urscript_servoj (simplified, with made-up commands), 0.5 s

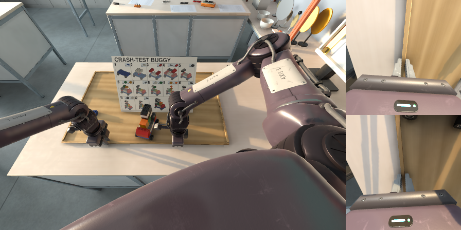R joints 87 40 -124 113 -57 -15 95, 352 -163 22, -1 1 -100, 90 -43 -2, 10. L joints 86 27 -119 80 -58 1 29, 507 161 21, 0 0 -100, 90 -43 0, 10. Torso joints 884. Base. Head -25 57. Camera 118 -29 682, 50 -23 -84, -42 -91 0
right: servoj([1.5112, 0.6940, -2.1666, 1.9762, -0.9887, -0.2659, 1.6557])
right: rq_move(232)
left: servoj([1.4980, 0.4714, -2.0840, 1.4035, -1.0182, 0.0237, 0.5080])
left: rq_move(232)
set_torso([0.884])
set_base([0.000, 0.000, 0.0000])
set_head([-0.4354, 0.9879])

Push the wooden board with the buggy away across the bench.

right: servoj([1.5483, 0.7009, -2.1795, 1.8359, -0.9635, -0.1700, 1.5316])
right: rq_move(255)
left: servoj([1.4751, 0.3077, -2.0730, 1.1382, -1.0336, 0.1242, 0.4408])
left: rq_move(255)
set_base([0.000, 0.000, 0.0001])
